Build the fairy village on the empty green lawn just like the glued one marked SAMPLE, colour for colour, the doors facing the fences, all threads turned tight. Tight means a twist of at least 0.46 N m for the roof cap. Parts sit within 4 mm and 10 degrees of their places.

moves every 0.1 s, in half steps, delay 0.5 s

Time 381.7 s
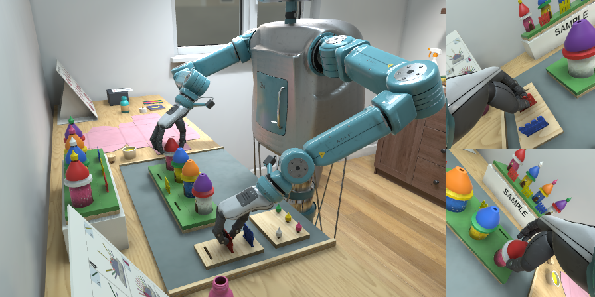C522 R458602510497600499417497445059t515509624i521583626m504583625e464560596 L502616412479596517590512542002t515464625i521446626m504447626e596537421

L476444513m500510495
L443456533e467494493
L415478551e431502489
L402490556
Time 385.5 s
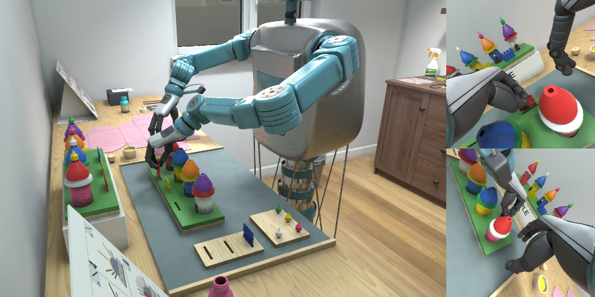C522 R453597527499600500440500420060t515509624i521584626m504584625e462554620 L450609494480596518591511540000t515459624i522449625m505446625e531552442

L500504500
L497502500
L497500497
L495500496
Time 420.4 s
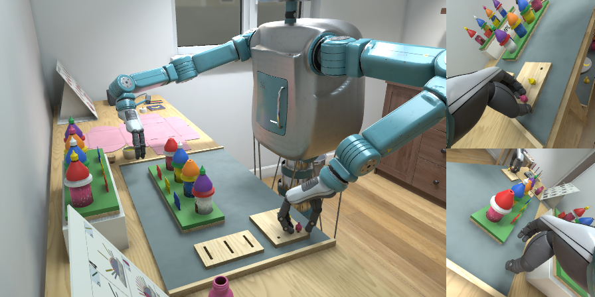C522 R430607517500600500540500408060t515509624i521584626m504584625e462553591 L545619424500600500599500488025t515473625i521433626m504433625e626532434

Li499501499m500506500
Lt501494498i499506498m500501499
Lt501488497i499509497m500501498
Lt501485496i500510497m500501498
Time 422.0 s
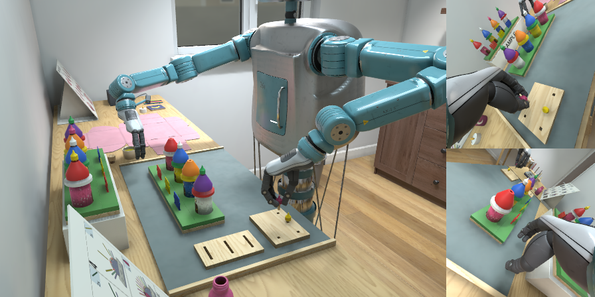C522 R430607517500600500540500408060t515509624i521584626m504584625e462553591 L529603435500600500599500488006t514463625i522441627m504444625e618531429

L408462559t503485495e389490482
L410462557i499513495e386486492
L412462557m500504498
L415462557
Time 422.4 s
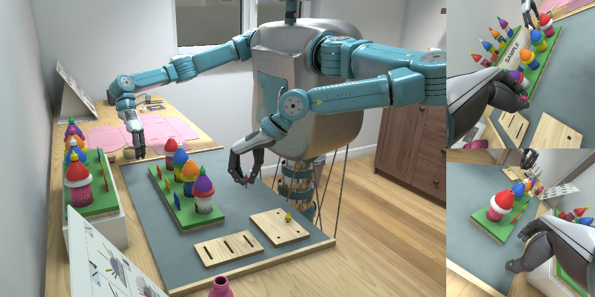C522 R430607517500600500540500408060t515509624i521584626m504584625e462553591 L510595447501600500599499488006t514463625i522441626m504444625e598532422

L431480547
L457508529
L480520512
L493514505
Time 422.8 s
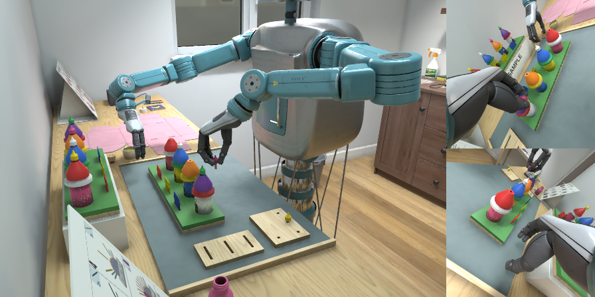C522 R430607517500600500540500408060t515509624i521584626m504584625e462553591 L491587459501600500599499488005t514463625i522441626m504444625e574530420

L499504502
hold
hold
hold
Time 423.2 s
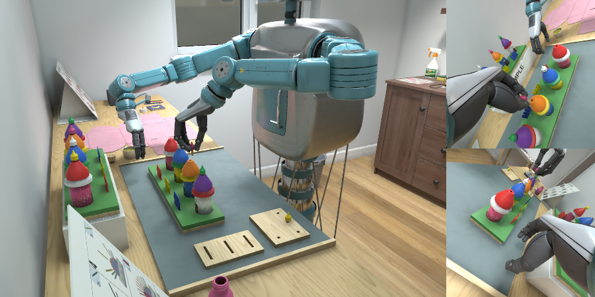C522 R430607517500600500540500408060t515509624i521584626m504584625e462553591 L478585467501600500599499488005t514463625i522441626m504444625e561530422

L498504499
L498510499500500497500
L500510500
L500506500
L500504500
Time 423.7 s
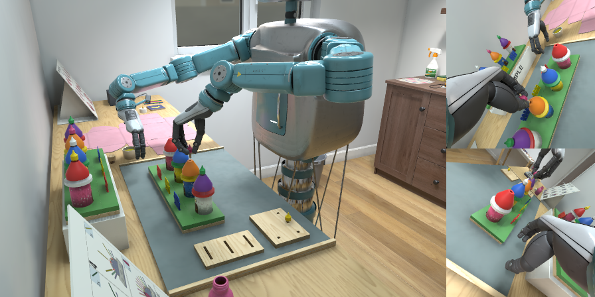C522 R430607517500600500540500408060t515509624i521584626m504584625e462553591 L478586467500600500599500488005t514463625i522441626m504444625e561530422

L500506500
L500508500
L500510500
L500510500
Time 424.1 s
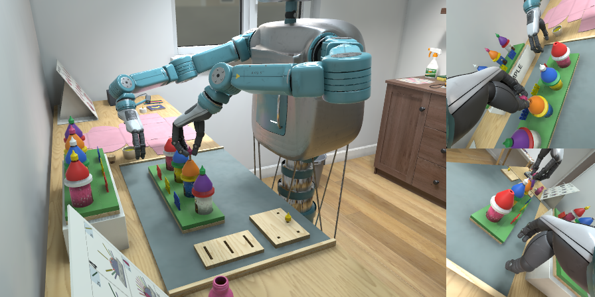C522 R430607517500600500540500408060t515509624i521584626m504584625e462553591 L478587467501600500599499488005t514463625i522441626m504444625e561531422

L500512500
L500512500
L500510500
L501506498
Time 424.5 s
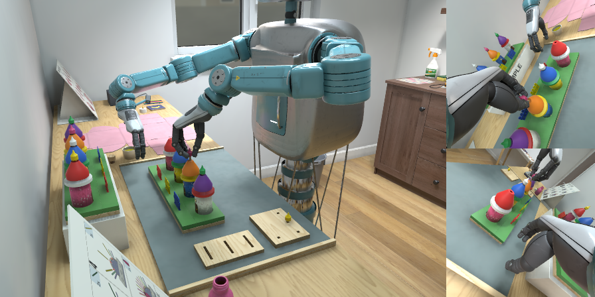C522 R430607517500600500540500408060t515509624i521584626m504584625e462553591 L478589467501600500599499488005t514463625i522441626m504444625e561532422

hold
Lt504485495i498513495
hold
hold
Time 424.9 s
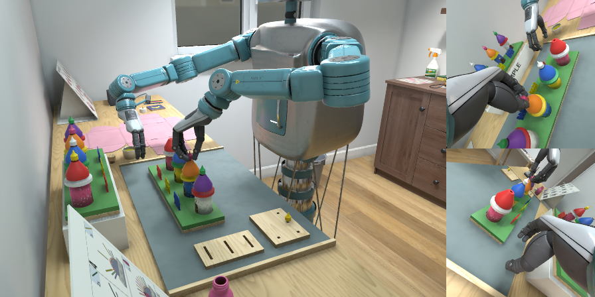C522 R430607517500600500540500408060t515509624i521584626m504584625e462553591 L478591467501600500599499488005t514463625i522441626m504444625e560533422

R495500512500520500500 L500500500t502491498i500507498m500502499
R491500523500540500500 Lt500499500i500501500m500501500
R486502535500554500500 Lt500501500i500499500m500499500
R486500535499558502500e497498581 Lt500501500i500499500m500498500
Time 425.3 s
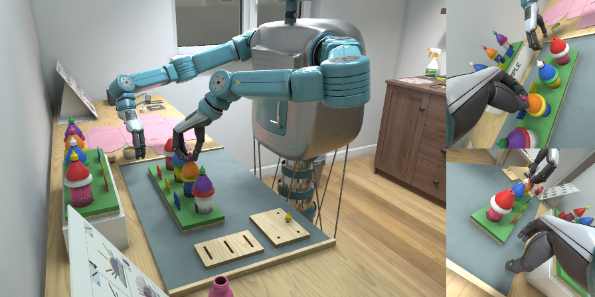C522 R430607517500600500540500408060t515509624i521584626m504584625e462553591 L478591467501600500599499488005t514463625i521441626m504444625e561533422

R488500529499552502500 L500500500t500502500i500498500m500497500
R490498521498538499500 L500498500t500502500i500498500m500497500
R495500512498520499500 L500496500t500507499i500493499m500492500
L500488500t501508499m500492500
